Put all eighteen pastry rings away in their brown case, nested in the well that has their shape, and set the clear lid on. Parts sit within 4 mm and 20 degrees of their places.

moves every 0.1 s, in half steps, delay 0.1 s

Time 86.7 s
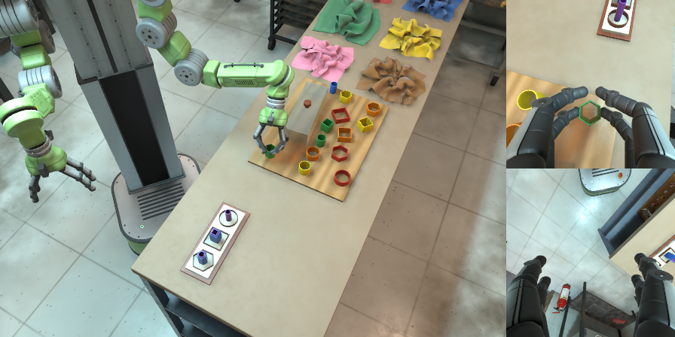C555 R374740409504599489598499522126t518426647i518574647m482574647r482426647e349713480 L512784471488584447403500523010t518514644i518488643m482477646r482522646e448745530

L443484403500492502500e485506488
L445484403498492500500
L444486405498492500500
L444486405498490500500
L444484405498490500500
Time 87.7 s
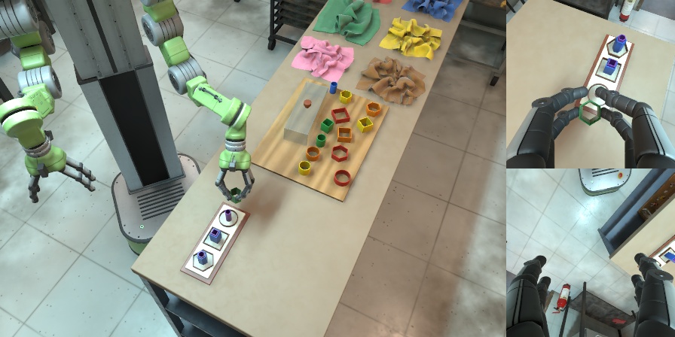C555 R374740409504599489598499522126t518426647i518574647m482574647r482426647e349713480 L484777420495584446400500508010t518514644i518488643m482477646r482521646e446743516

L446484405500490500500
L445486403500492500500
L445486403498492500500
L446490405498492500500
L451500414498492500500
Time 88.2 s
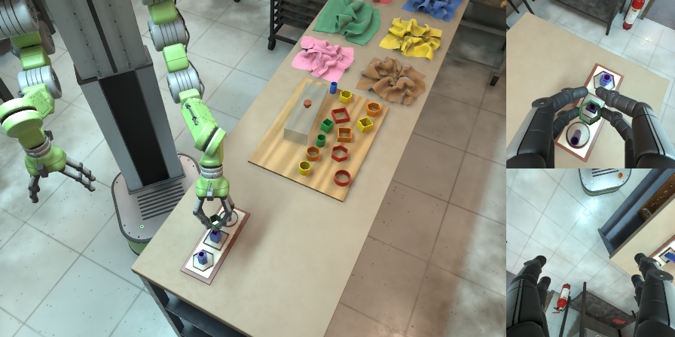C555 R374740409504599489598499522126t518426647i518574647m482574647r482426647e349713480 L470774395500584446400500500010t518514644i518488643m482477646r482521646e446737498

L458510427500492500500
L473522453
L487528476
L497524494
L500510500
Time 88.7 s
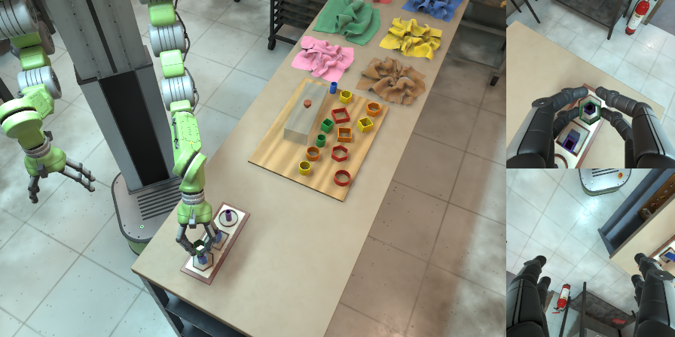C555 R373740409504599489598499522126t518426647i518574647m482574647r482426647e349713480 L462779380502584446400500495010t518514644i518488643m482477646r482521646e444733490

hold
hold
L500500502
L500500502
hold
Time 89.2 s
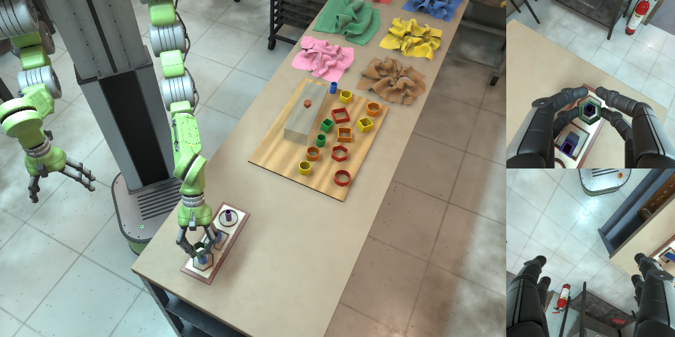C555 R374740409504599489598499522126t518426647i518574647m482574647r482426647e349713480 L462779380502584446400500495010t518514644i518488643m482477646r482521646e444733490

hold
hold
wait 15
L500506502498498500500
L502516502
L500520502
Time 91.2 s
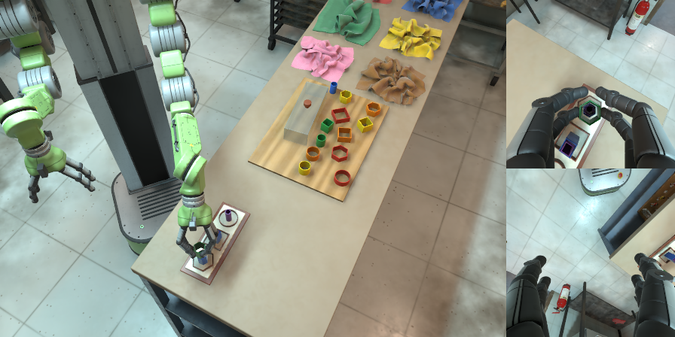C555 R374740409504599489598499522126t518426647i518574647m482574647r482426647e349713480 L462780380503584445400500495010t518514644i518488643m482477646r482521646e444734490

L500518500
L500522502
L500526502
L500526502
L500526502
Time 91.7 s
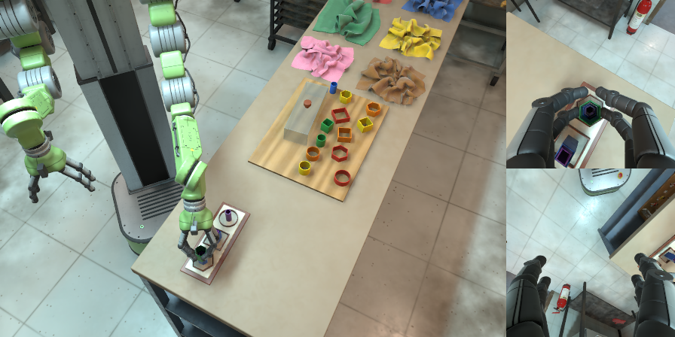C555 R374740409504599489598499522126t518426647i518574647m482574647r482426647e349713480 L462787380503584445400500495010t518514644i518488643m482477646r482521646e444735490

L500526504
L500526504
L500520502
L500512502
Lt500503501i500496501m500508498r500493498
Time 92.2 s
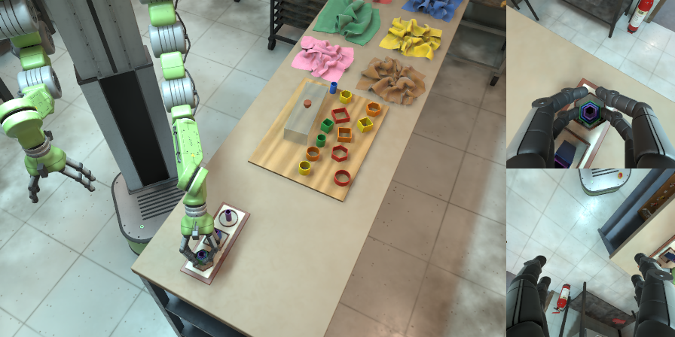C555 R374740409504599489598499522126t518426647i518574647m482574647r482426647e349713480 L462793380503584445400500495010t518514644i518488643m482477646r482521646e444735490

Lt500509502i500489503m500501500r500501500
Lt500513503i500485504m500495501r500506501
Li500487503m500494501r500506501
Lt500506501r500506500
Lm500498500r500502500
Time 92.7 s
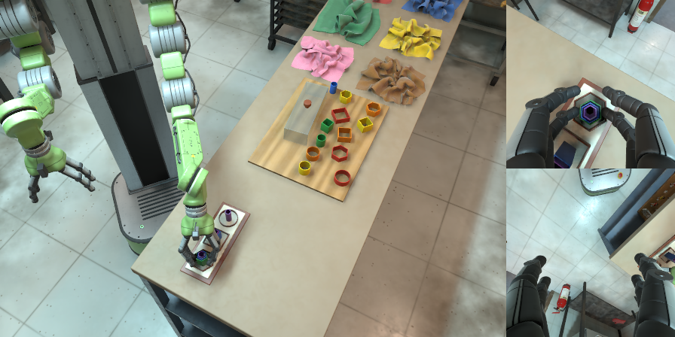C555 R374740409504599489598499522126t518426647i518574647m482574647r482426647e349713480 L462794380503584445400500495037t518527647i518474647m482473647r482527647e444735490

hold
hold
hold
L502474504
L505450509t500502500i500497500m500497500r500502500
L519432526500496498500t500503500i500496500r500503500
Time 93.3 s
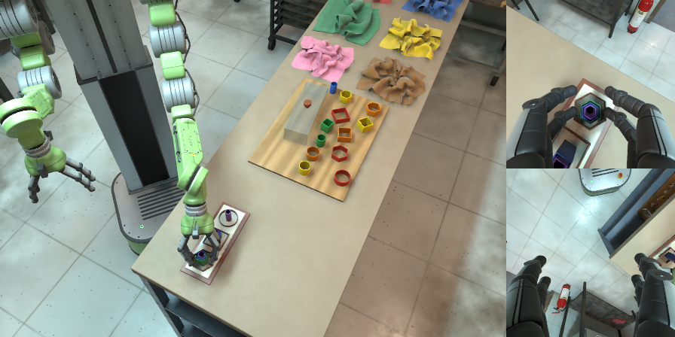C555 R374740409504599489598499522126t518426647i518574647m482574647r482426647e349713480 L463789381503583445400500495041t518528647i518472647m482472647r482528647e444735491

L535434548500492500500t500503500m500497500r500503500
Re500498498 L552450570500488500500e509522547
L567474586500484500500
L574492595502482500500
L574500595502482500500
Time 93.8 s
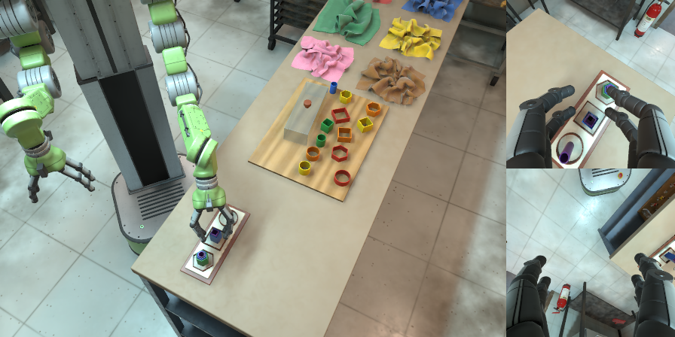C555 R373740409504599489598499522126t518426647i518574647m482574647r482426647e349713480 L476778398509583446401500484047t518531647i518468647m482469647r482531647e445740504

L574502593500484500500
L572502595500484500500
L572500595500482498500
L572502595502482498500
L572502593502482500500
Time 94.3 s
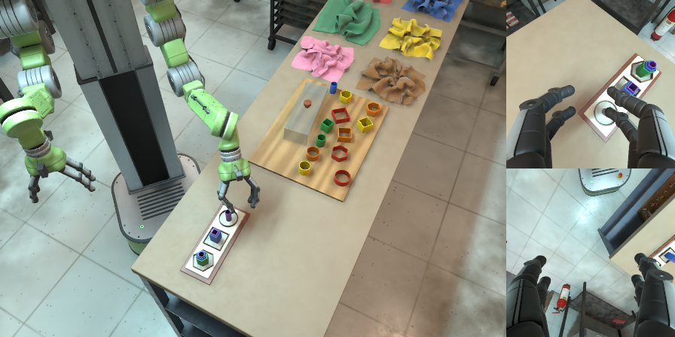C555 R374740409504599489598499522126t518426647i518574647m482574647r482426647e349713480 L495779422517583447405500469047t518531647i518468647m482469647r482531647e445744519

L572502595502482500500
L572500595500482500500
L572500593500482498500
L570502592502484498500
L570502594502484498500
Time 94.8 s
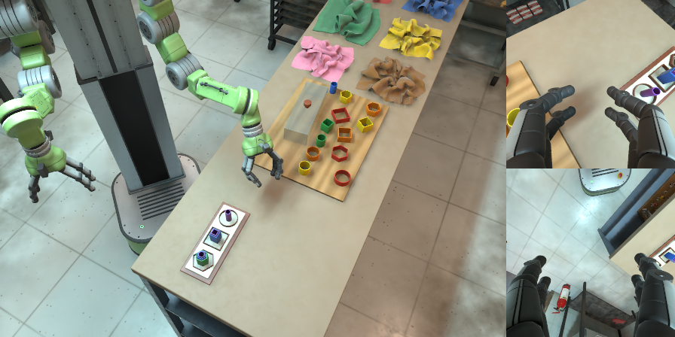C555 R374740409504599489598499522126t518426647i518574647m482574647r482426647e349713480 L514779446524584451411500455047t518531647i518468647m482469647r482531647e443745528

L572500595500482500500e504508515
L570500592500482500500
L570500592502482498500
L570500592502482498500
L572500593500482500500
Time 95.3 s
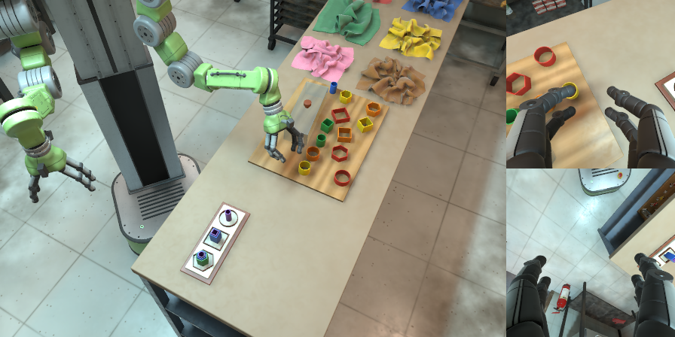C555 R374740409504599489598499522126t518426647i518574647m482574647r482426647e349714480 L532780470532584455418500442047t518531647i518468647m482469647r482531647e445746531

L572498593500482500500
L570500594502482498500
L570500594502484498500
L568500592502484500500
L570498592500482500500
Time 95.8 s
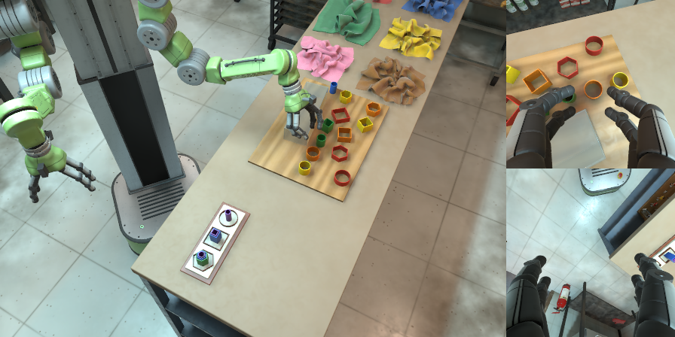C555 R374740409504599489598499522126t518426647i518574647m482574647r482426647e349714480 L551780494537584460428499431047t518531647i518468647m482469647r482531647e454744533

L570500594500482498500
L570500594502482498500
L570498592502482498500
L568498592502482498500
L568498592500482500500
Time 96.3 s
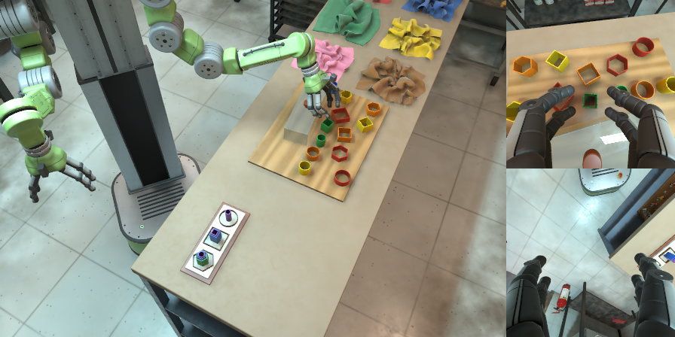C555 R374740409504599489598499522126t518426647i518574647m482574647r482426647e349714480 L570780519543584467439500421047t518531647i518468647m482469647r482531647e467740537

L568500592500482500500
L570500592500482498500
L566506592502484498500
L559516581502484498500
L549530568502486498500
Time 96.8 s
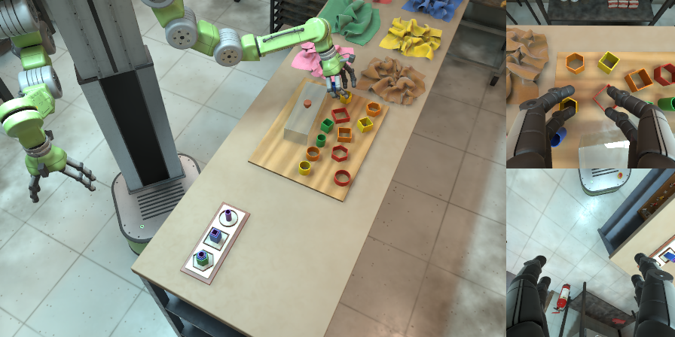C555 R374740409504599489598499522126t518426647i518574647m482574647r482426647e349714480 L588782542547584473451499413047t518531647i518468647m482469647r482531647e482733545

L531538544
L514536522500496500500
L502526504
L498512500
L498502498502500498500
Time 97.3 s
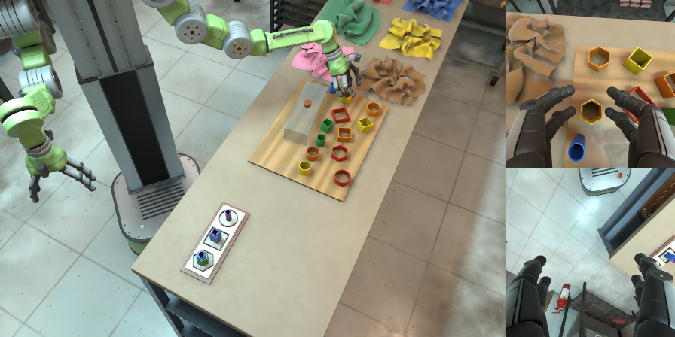C555 R374740409504599489598499522126t518426647i518574647m482574647r482426647e349714480 L592790548548584475455499411047t518531647i518468647m482469647r482531647e487731548

L498498500
hold
hold
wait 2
L496498500
hold
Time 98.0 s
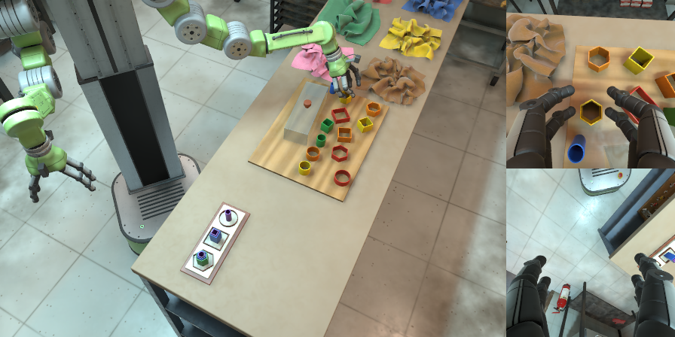C555 R374740409504599489598499522126t518426647i518574647m482574647r482426647e349714480 L593790548549584476455500411047t518531647i518468647m482469647r482531647e487731547

hold
hold
L494506499
L494516499500502500500
L494524499
L498522502t500497500i500503500m500503500r500497500
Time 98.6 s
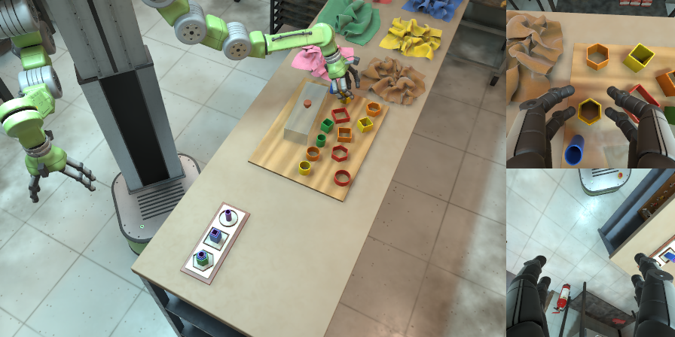C555 R374740409504599489598499522126t518426647i518574647m482574647r482426647e349714480 L592794548548584475454500411047t518531647i518468647m482469647r482531647e487731547

L498514502t500491500i500509500m500509500r500491500
L498506502t500488500i500513500m500512500r500488500
Lt500498499i500504499m500503499r500497499
Lt500498499i500505498m500507498r500493498
Lt500496498i500508497m500512496r500488496
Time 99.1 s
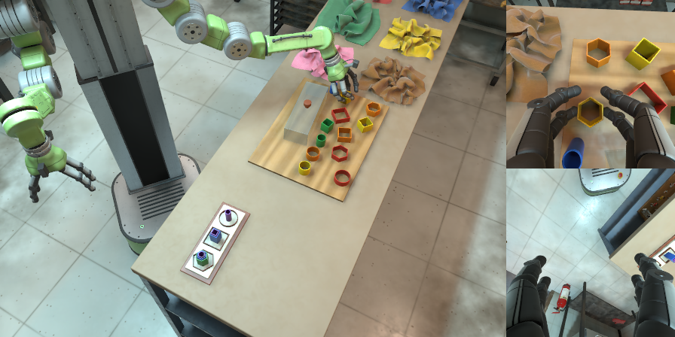C555 R374740409504599489598499522126t518426647i518574647m482574647r482426647e349714480 L592796548548584475454500411030t518523646i518478646m482474647r482526647e487731547

L498500500t500494498i500509497m500514496r500486496
Lm500513496r500487496
hold
hold
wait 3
L498474502
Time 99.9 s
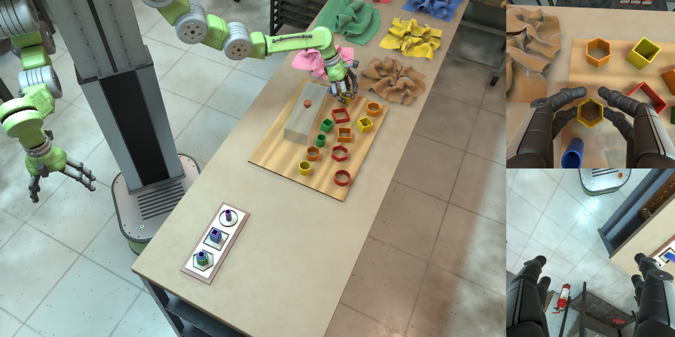C555 R374740409504599489598499522126t518426647i518574647m482574647r482426647e349714480 L592796548548584475454500411015t518518644i518487643m482474646r482525646e487731547

L496448500
L491420491498502498500
L479412475498506500500
Re500498500 L459422451500510500500e470516480
L444448429500512500500e457526473
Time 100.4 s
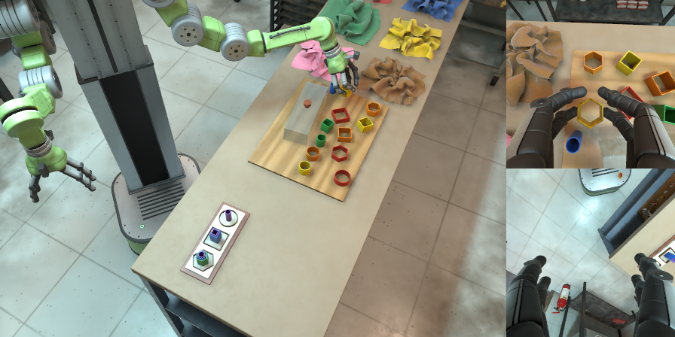C555 R374740409504599489598499522126t518426647i518574647m482574647r482426647e349713480 L589780544548584474452500412015t518518644i518487643m482474646r482525646e482733545

L431474414500516502500e447530468
L428488407498518502500e445526470
L426498407498518502500e443528471
L426500407498518500500
L424500407500518500500
